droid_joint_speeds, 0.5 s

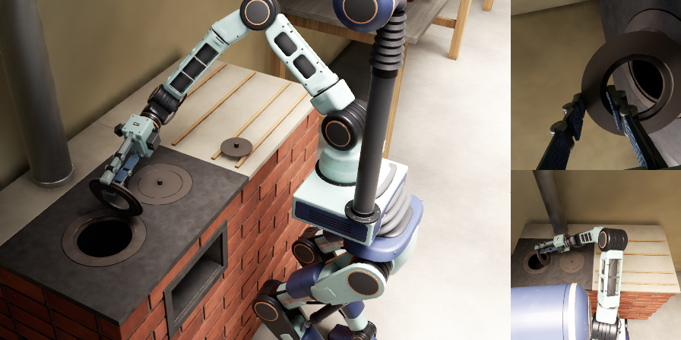R joints 8 44 33 103 73 52 -47, 478 410 933, -9 95 -30, 3 -29 -96, 35. Torso joints 242. Base. Camera -407 1292 1923, 38 -69 -62, -87 -49 1

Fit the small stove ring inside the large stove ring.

[-0.45, -0.21, -0.23, -0.16, -0.40, -0.31, 0.69, 1.00, 0.000, 0.000, 0.000, 0.000]
